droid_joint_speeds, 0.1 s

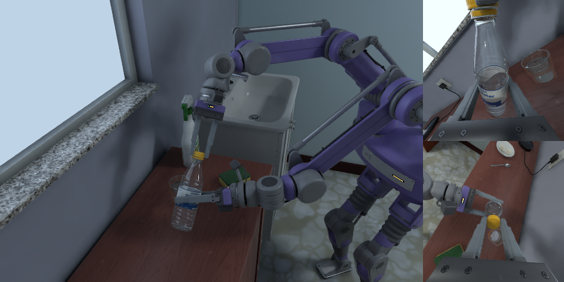R joints -4 46 80 26 58 103, 741 -41 229, 41 40 -82, 89 -38 26, 30. L joints -6 55 123 80 21 61, 808 3 120, 88 -45 -17, -46 -68 -57, 55. Torso joints 299. Camera 939 615 728, -28 -78 -56, -94 35 -2

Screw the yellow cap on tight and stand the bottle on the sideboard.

[0.00, 0.00, 0.00, 0.00, 0.00, 0.00, 0.40, 0.00, 0.00, 0.00, 0.00, 0.00, 0.00, 0.39, 0.000]
